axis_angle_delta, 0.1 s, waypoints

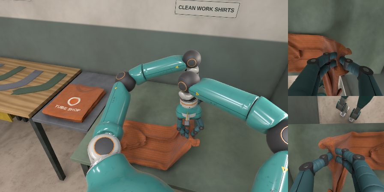R 391 93 229, 7 -12 -99, -54 83 -14, 2, tips 0 -15 145, 12 4 146, -12 4 146. L 542 186 228, 7 -12 -99, 54 -83 13, 2, tips 0 16 145, 12 -4 146, -12 -3 146. Base. Camera -84 -139 787, 56 57 -60, 71 -70 0

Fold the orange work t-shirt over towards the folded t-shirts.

right position: -0.1 0.2 0.2; rotation: -0.74 -0.68 -0.03 0.1; gripper: 0.0; thumb: 0.0 3.1 -1.8; index: 0.0 -2.4 -1.4; middle: 0.0 -2.5 -1.5
left position: -0.1 0.2 0.2; gripper: 0.0; thumb: 0.0 -3.1 -1.8; index: 0.0 2.4 -1.4; middle: 0.0 2.5 -1.5
base: 0.0 0.0 0.0
